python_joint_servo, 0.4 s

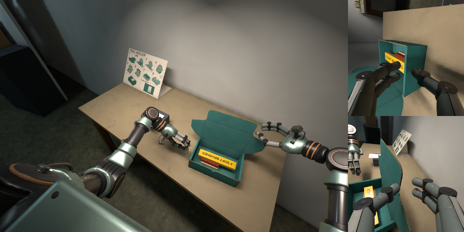R joints 22 13 90 72 -72 20, 635 -130 270, 48 81 -35, 88 -43 22, 21, tips 0 -20 145, 12 19 147, -12 19 147. L joints 19 15 75 68 -96 -88, 520 165 112, 0 -80 -59, 0 59 -80, 19, tips 0 19 146, 12 -18 147, -12 -17 146. Torso joints 837. Base. Camera 128 36 750, 63 30 -71, 43 -90 0
right.servo_j([0.390, 0.235, 1.572, 1.248, -1.251, 0.342])
right.gripper.move(0.021)
right.move_thumb(0.000, -0.020, 0.145)
right.move_index(0.012, 0.019, 0.147)
right.move_middle(-0.012, 0.019, 0.147)
left.servo_j([0.340, 0.269, 1.308, 1.192, -1.678, -1.542])
left.gripper.move(0.019)
left.move_thumb(0.000, 0.019, 0.146)
left.move_index(0.012, -0.018, 0.147)
left.move_middle(-0.012, -0.017, 0.146)
torso.move(0.837)
base.move(0.000, 0.000, 0.000)

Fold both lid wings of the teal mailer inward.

right.servo_j([0.388, 0.139, 1.594, 1.144, -1.259, 0.269])
right.move_thumb(0.000, -0.019, 0.146)
left.servo_j([0.335, 0.208, 1.252, 1.129, -1.636, -1.588])
left.gripper.move(0.020)
left.move_middle(-0.012, -0.018, 0.146)
